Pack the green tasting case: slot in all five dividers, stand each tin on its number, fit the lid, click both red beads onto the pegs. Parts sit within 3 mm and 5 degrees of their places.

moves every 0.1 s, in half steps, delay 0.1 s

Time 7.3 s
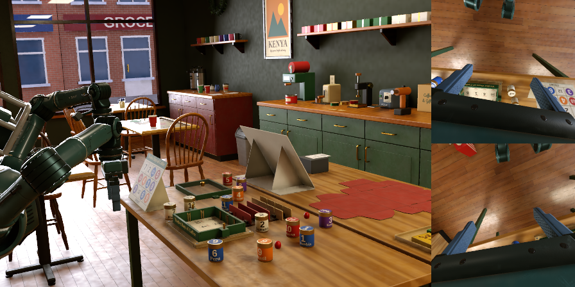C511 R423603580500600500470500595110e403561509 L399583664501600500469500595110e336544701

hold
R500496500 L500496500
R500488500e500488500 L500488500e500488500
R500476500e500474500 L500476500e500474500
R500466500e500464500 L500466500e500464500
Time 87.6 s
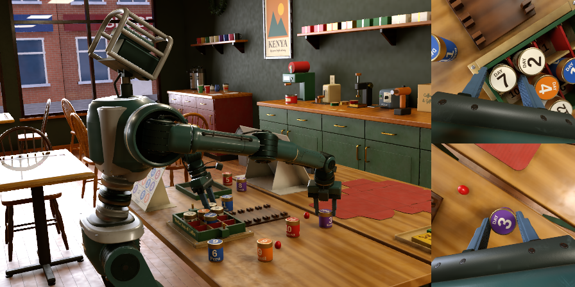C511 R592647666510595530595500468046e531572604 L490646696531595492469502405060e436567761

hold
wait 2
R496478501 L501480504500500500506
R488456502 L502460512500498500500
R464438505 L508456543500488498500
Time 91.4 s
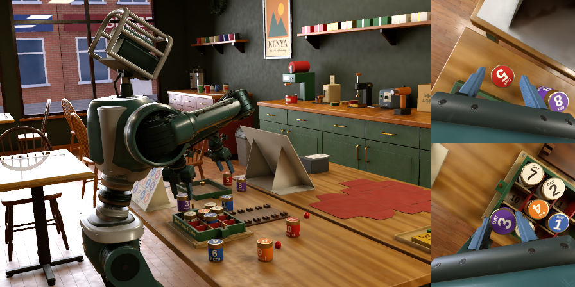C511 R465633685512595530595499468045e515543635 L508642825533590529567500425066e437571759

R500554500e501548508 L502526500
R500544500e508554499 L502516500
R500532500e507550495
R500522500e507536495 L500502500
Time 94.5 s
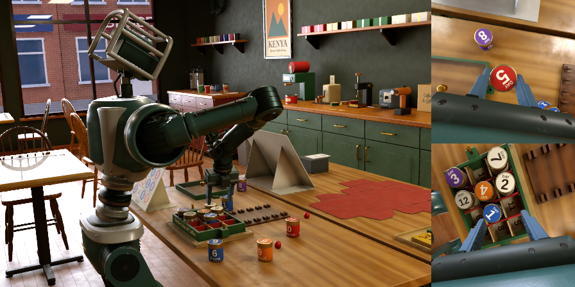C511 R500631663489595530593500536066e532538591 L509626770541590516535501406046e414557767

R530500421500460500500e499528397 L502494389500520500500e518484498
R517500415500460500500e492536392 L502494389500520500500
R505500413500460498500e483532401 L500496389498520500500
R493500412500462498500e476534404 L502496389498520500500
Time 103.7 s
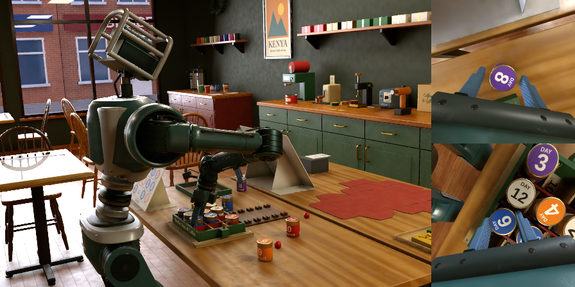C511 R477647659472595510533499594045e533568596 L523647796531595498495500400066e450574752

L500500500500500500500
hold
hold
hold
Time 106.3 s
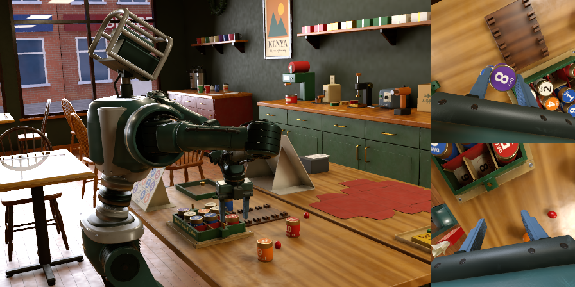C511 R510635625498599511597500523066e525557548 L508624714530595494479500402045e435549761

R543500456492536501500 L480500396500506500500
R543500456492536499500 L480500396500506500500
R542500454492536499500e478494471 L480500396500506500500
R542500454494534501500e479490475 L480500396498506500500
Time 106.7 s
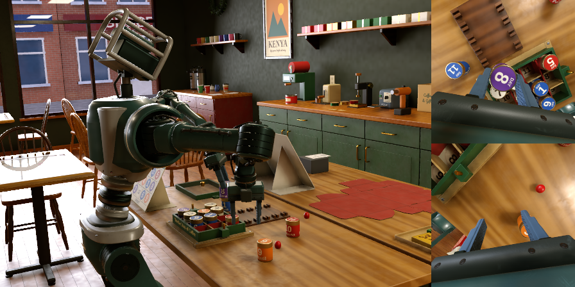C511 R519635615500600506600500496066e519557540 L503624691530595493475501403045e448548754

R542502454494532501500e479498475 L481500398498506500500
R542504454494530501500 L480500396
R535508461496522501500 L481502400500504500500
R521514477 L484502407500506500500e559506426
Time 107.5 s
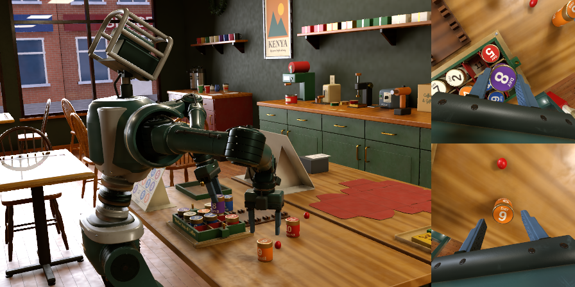C511 R531639601500600501595500467066e513557533 L496626653529595491469500405045e473552729

R500502500 L500512500
hold
hold
hold
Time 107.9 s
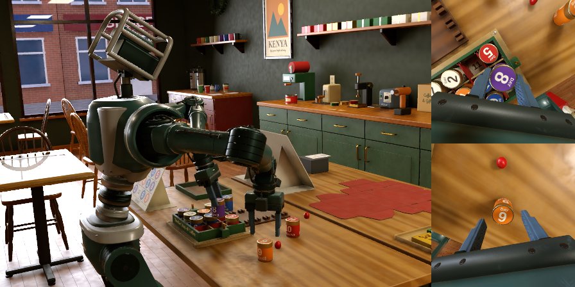C511 R531639601500600500594500467066e514557533 L496628652529595491469500405045e474553728

R498514500 L496512501500500498500
R498528498 L494528501502500498500
R498536496 L496546499
R498536496502500500500 L498556500
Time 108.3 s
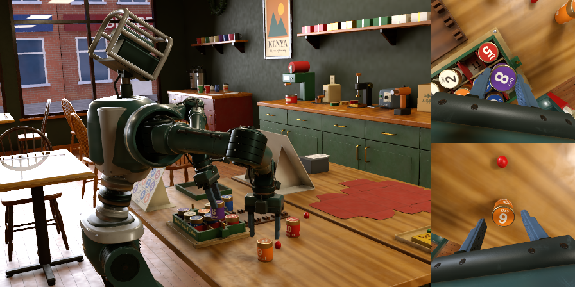C511 R531642601500600500595500467066e514558534 L496631652530595491469501405045e474555728

R498528498e505502505 L498554500e503534492
R500516498 L500546500e503526492
R500506500 L500534500e501518496
L500522500
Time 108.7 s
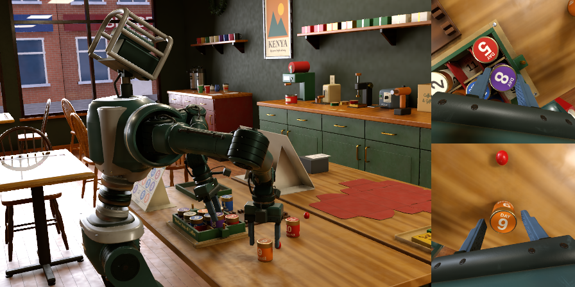C511 R531648600500600501595500468066e515559535 L496641652530595491469501405045e475563726

L500512500
hold
L500502500
R500500500500500500476 L500502500500500500515
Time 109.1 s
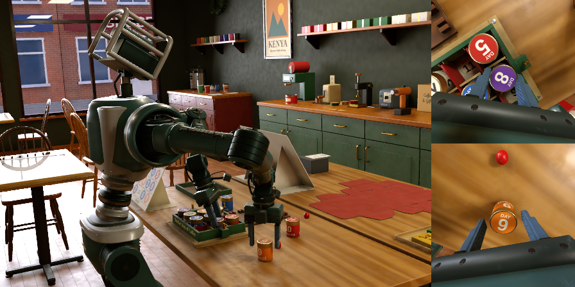C511 R531648600500600501595500468066e515559535 L496646652530595491469501405045e475565726

hold
hold
hold
hold
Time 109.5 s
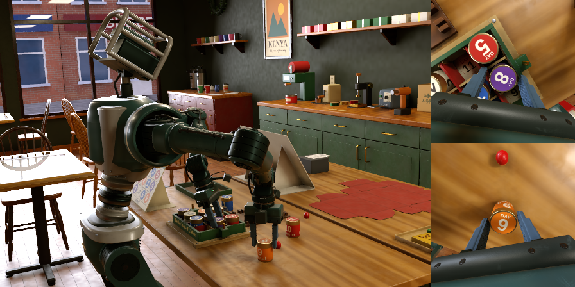C511 R531648600500600501595500468048e515559535 L496646652530595491469501405060e475565726

hold
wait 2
R500476500 L500480500500500500506
R495450505 L501462506
R480428519 L504456530500500502500
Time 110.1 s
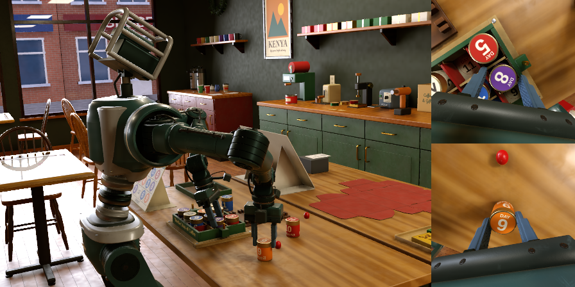C511 R531647600500600501595500467046e515559534 L496645652530595491469501405064e475564726

R462420533 L507460558501500506500
R444430552 L511470581504500512500
R432448563e541478549 L510482595504500514500e449458561
R426464568e549476570 L511490601504500514500
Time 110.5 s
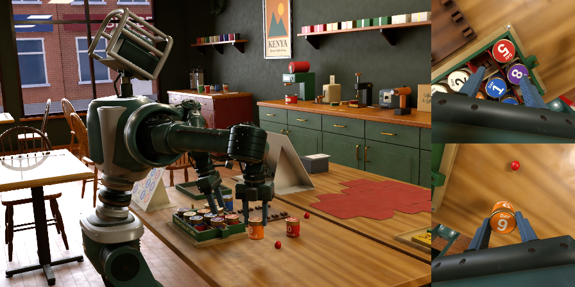C511 R523631608501600501594500467046e515555535 L497636663526596493469501405066e469556736

R422476571 L513492601504500514500
R421486573 L513496601504500514500
R421494573500500502500 L513498601504500514500
R421498575 L511500601506500513500
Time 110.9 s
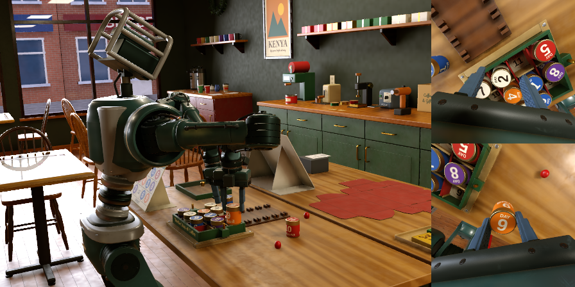C511 R507625624501600501595499467046e527552553 L500634685516599495469500405066e457550748

R421500575e531498633 L511500601506500513500
R424500570500500500500 L511500603504500512500
R434502563 L513500601504500512500
R453510542 L512502593506500511500
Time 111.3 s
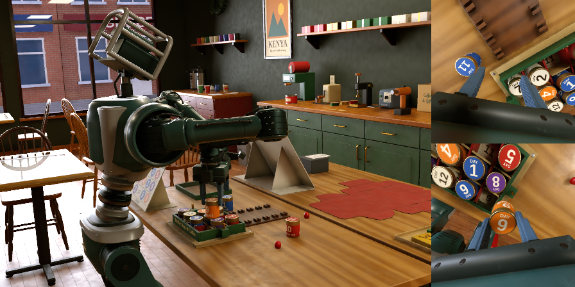C511 R490625640501600501595499468046e534552582 L502634707506600498469500405066e448549755

R477516521 L510506577503500508500
R493518507 L506512548
R498516502 L503516522
L501518506e509500495
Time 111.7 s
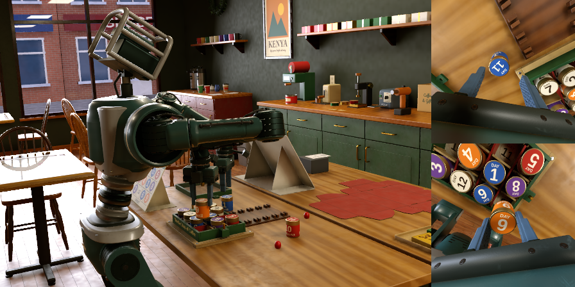C511 R483627646501600501595499468046e534555594 L504635723500600499469499405066e444551757

L502514500502500500500e509500495
L502508500
hold
R500500500
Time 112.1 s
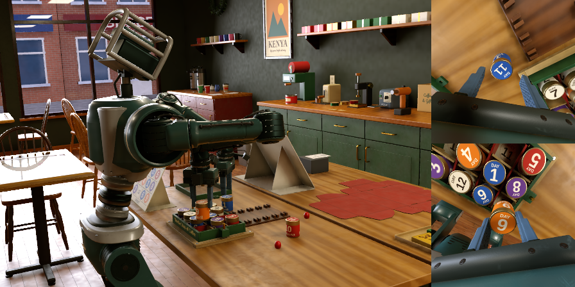C511 R483629646501600501595499468046e534556594 L505638725500600500469500405066e445552757

hold
R500502500
R500514500498500502500 L498512500
R500530500 L498526502
R500546500 L500536502500502502500
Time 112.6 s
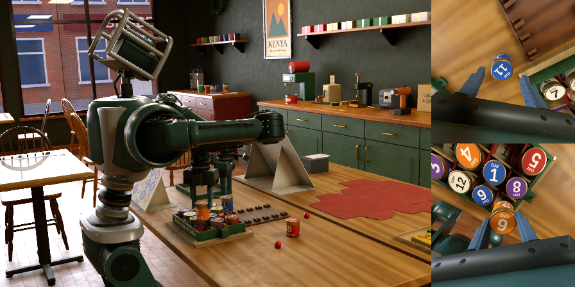C511 R483629646501600501595500468046e534557594 L505639725500600500469500405066e445552757

R500556500 L500536502
R500556500e497530508 L500526500
R498548500 L500516500
R500532500
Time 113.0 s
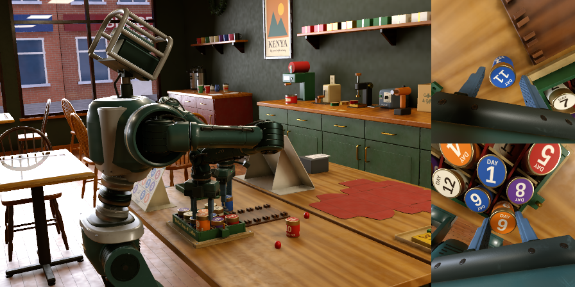C511 R483641646500600500595500468046e533563595 L504646725499600500468500405066e447556756

R500522500
R500512500
R500506500
hold
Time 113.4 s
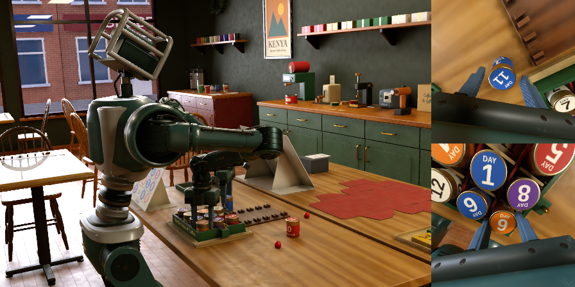C511 R483647646500600500595500468046e533567596 L504647725499600500468500405066e447556756

R500502500500500500514 L500500502498500500476
hold
hold
hold
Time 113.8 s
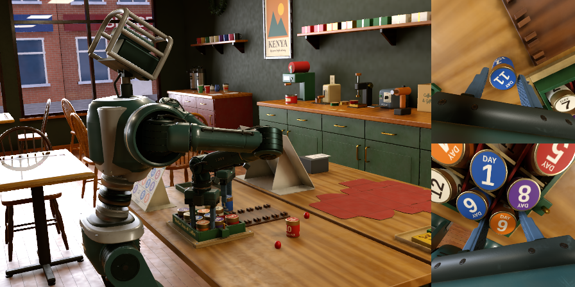C511 R483647646500600500595500468060e533567596 L504647725499600500468499405050e446556756

hold
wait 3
R504478499500500500506 L500476498
R512456500 L499448492
R536444501 L501424474
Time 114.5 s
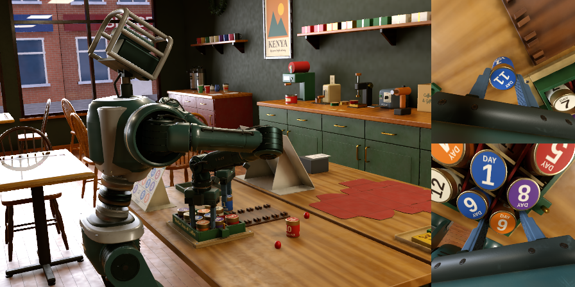C511 R483647646500600500595500468060e533566595 L504647725499600500468499405046e446556756

R565444502 L498416452
R589458503 L496428426e520458483
R599474503 L496448406e535462473
R603488505 L495466398
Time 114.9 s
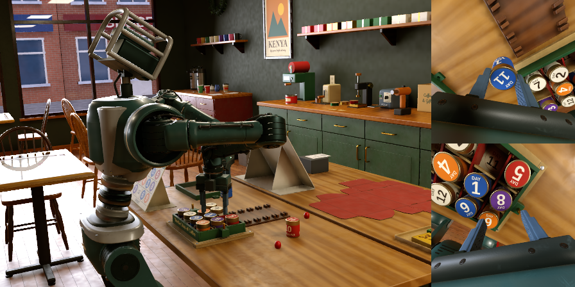C511 R493635646500600500595500468066e534557585 L504631718500600500468500405046e447547755

R605496504e497490462 L494478394
R605500504e498490470 L496490390
R605500502e498494482 L496496390
R607502502 L494500394
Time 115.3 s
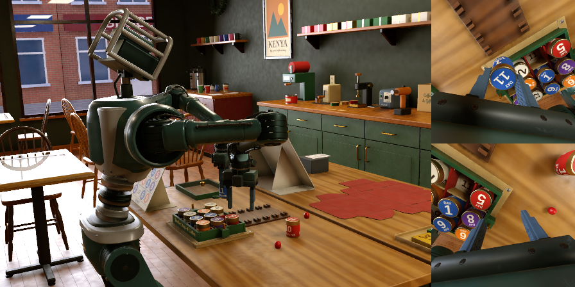C511 R519632647499600500595501468066e534554577 L503624692499600500468500405046e458543746

R607502504 L494504404
R605502504502500498500 L498510436
R603504503 L500516468
R595510504 L499518490
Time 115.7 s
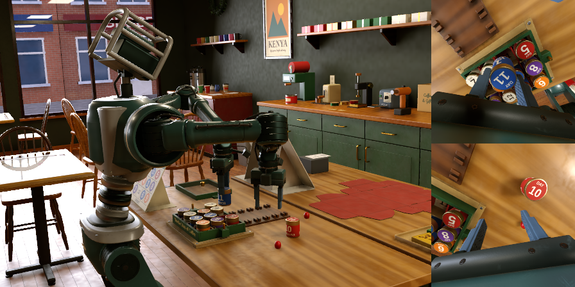C511 R542633647499600500595501467066e534555576 L502625672499600500468500405046e469544734

R583514505 L498516498
R553520503 L500510500
R522524501
R504522499
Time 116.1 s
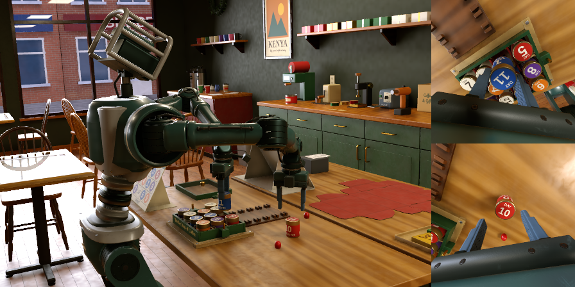C511 R559635647499600500595501468066e534558580 L501628671499600499468499405046e470546733

R500516500
hold
R500504500
hold
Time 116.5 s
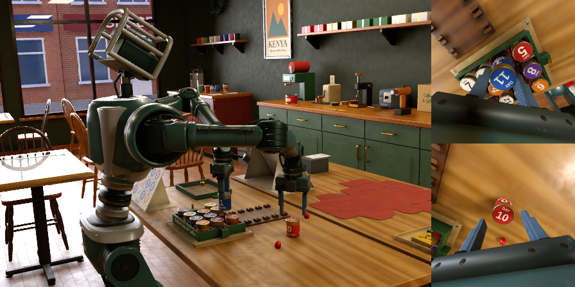C511 R560639647500600500595500468066e534560581 L502628671499600499468499405046e470546733

R500500500
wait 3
R500498500
hold
hold
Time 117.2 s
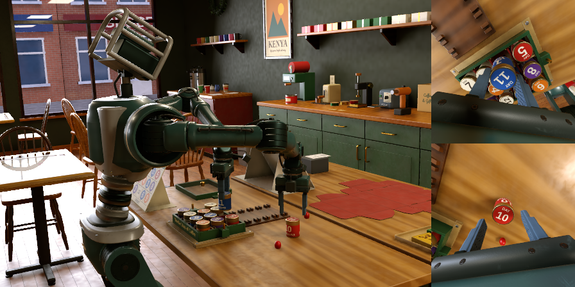C511 R560639647500600500595500468066e534560581 L502628671499600499468499405046e470546733

hold
R500514500 L498514500502498500500
R498528498 L496530501504498498500
R498538496 L496546501
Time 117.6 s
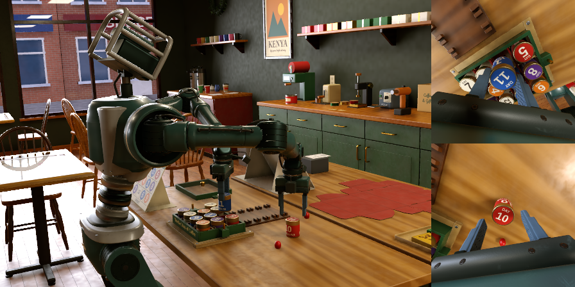C511 R560641647500600500595500468066e534561581 L501630671500600500469500405046e470546733

R498536496 L498554500
R498526500500502500500 L500554500
R500516500 L500548500
R500508500500500500500 L500534500
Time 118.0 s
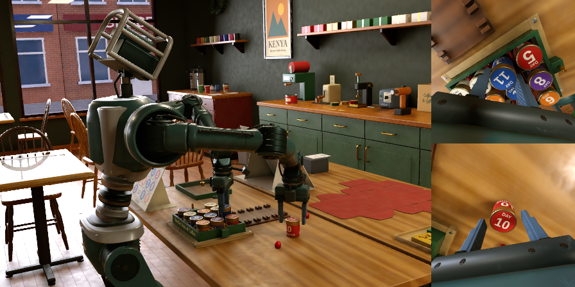C511 R559647647500600500594500467066e534564582 L501641671500600501469501405046e472552731

L500522500
L500512500
L500506500
hold
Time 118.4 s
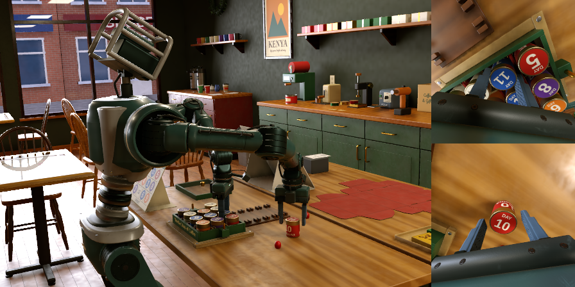C511 R559648647500600500594500467066e534565582 L501646671501600501469501405046e473556731

R500500500500500500476 L500502500500500500514
hold
hold
hold
hold
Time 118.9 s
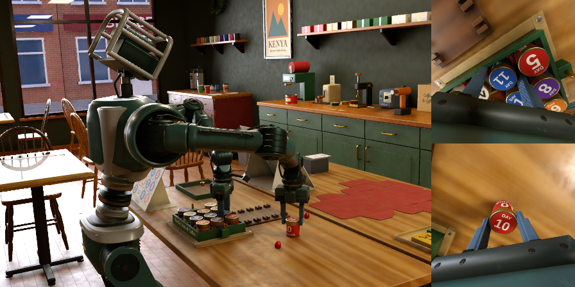C511 R559648647500600500594500467046e534565582 L501646671501600501469501405060e473556731

hold
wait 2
R498476500e502480498 L500480500e498480502
R492450503 L499462506500500500483
R472430516 L493464537500496500500
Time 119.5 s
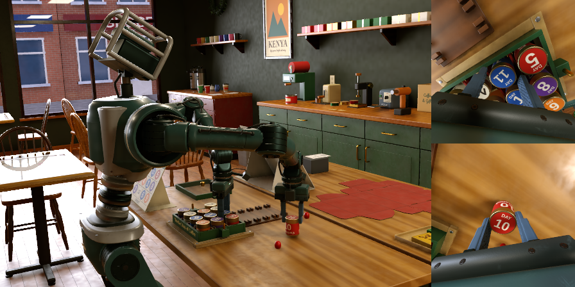C511 R559645647500600500594500467045e534563582 L501643671501600501469501405059e473555731

R447426527 L487476570500490500500
R426436538 L482486593500484500500
R411452546 L479492606500480500500
R405466549 L478498610500480502500
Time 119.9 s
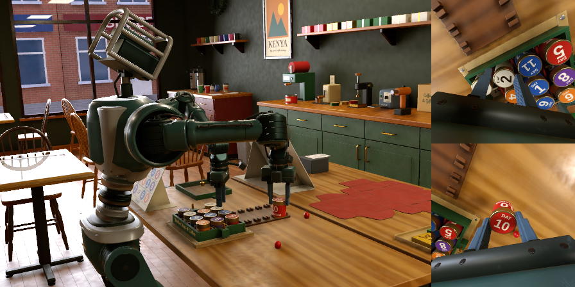C511 R546631654500600500594500467045e534555582 L498638687501600501478501403043e464549741

R403476549 L480498609500480502500e423488560
R403484549 L480498608500480500500e422488552
R401488549 L480500608500480500500e421494546
R401492549 L480500609500480500500
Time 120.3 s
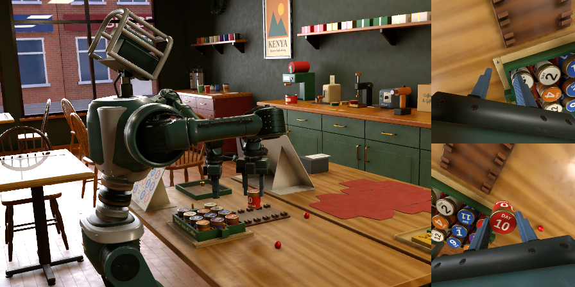C511 R528626663501600500594500467045e534552591 L494638708500600500491500400043e448548755

R401494549498500502500e487492572 L480500609500480500500e418514537
R402496551 L480500609502480500500e423522530
R402498551 L480502609502480502500
R402500551 L480502609500480502500
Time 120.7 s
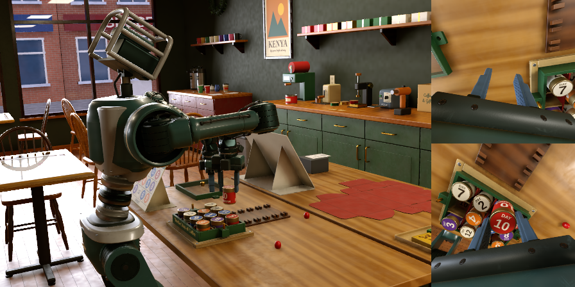C511 R504625676500600500594500467045e531550606 L489638735500600500508500400043e430550763

R403500549 L480500608500480500500
R407502548 L480500609500480500500
R415504543 L480500609500480500500
R443508530 L480500609502478500500
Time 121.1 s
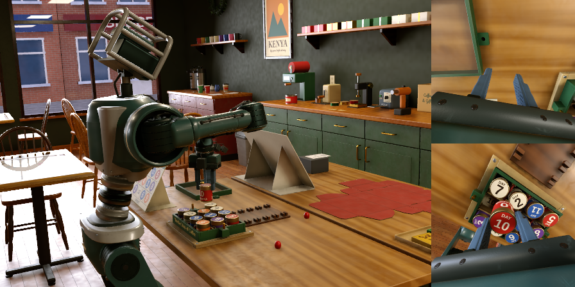C511 R483625687500600500594500467045e524552624 L485638759500600500523500403043e418552766

R472514516 L480500609502478500500e484504502
R491518505 L482500609500480500500e494502501
R498516500 L482500607500482500500
R500508500 L481502603502482500500
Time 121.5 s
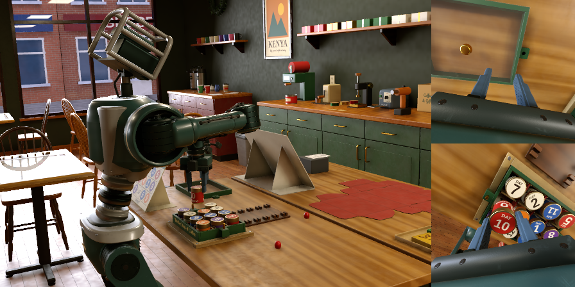C511 R477628690500600500594500467045e520554631 L480638783500600499538499408043e413553766

L482504595502484500500
L488510564
L494516533
L500518512
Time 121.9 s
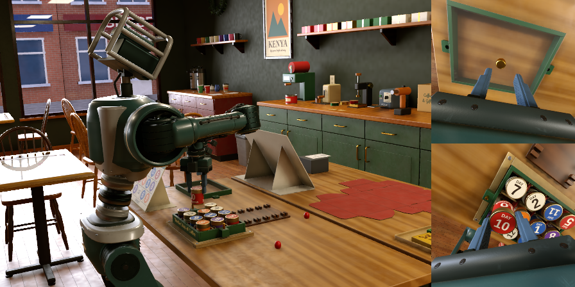C511 R477629690500600500594500467045e520554631 L477639799500600499546499411043e416556766

L500516502
L500508500
hold
hold
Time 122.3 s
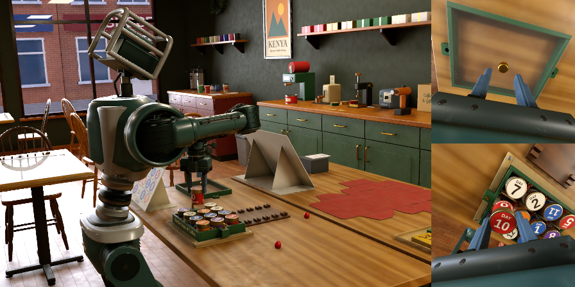C511 R477629690500600500594500467045e520554631 L477642801500600500546500411043e417558766

R500514498500498500500 L502514502500498500500
R498530496502498498500 L504528503
R498548496 L504534503
R498556498 L504532503
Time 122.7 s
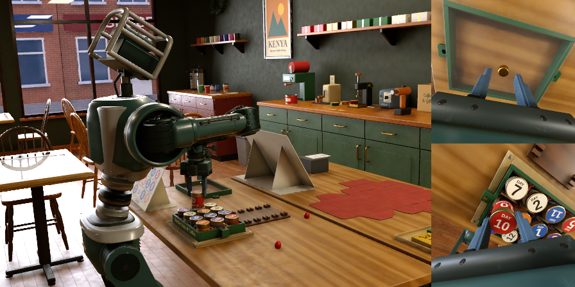C511 R477633690501600501595499468045e520556631 L477646801500600500547500412043e419559766

R498556500 L502526504
R498548500 L502516500
R500534500 L500506500
R500522500
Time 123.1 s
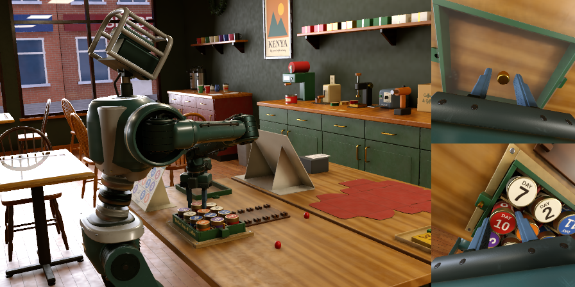C511 R477645690501600501595499468045e518562633 L478651802500600500547500412043e421562765

R500512500 L500500500
R500506500
hold
R500502500500500500514 L500500500500500500460
